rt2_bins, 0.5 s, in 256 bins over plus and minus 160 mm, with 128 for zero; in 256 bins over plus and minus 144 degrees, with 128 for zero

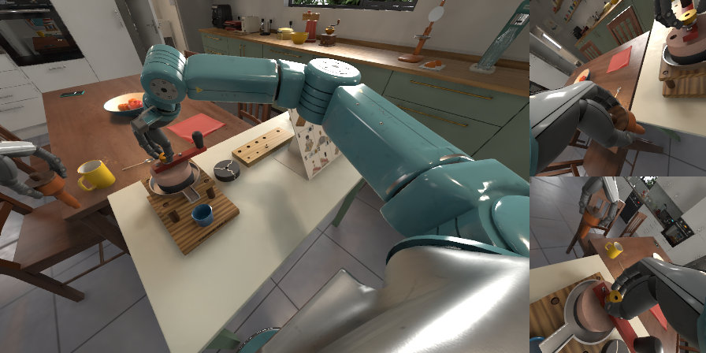R 611 -44 204, -1 -1 -100, 87 49 -1, 25, tips 15 27 124, 21 67 125, 4 67 125. L 681 197 193, 0 0 -100, -82 57 0, 46, tips 16 -14 125, 22 -74 125, 4 -76 125. Base. Camera 163 -47 494, 57 -41 -71, -59 -81 0

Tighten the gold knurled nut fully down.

0 129 129 127 128 128 95 230 129 132 127 128 127 128 128 127 127 128 128 128 128 128 128 173 128 128 128 128 128 128 128 128 128 128 128 128
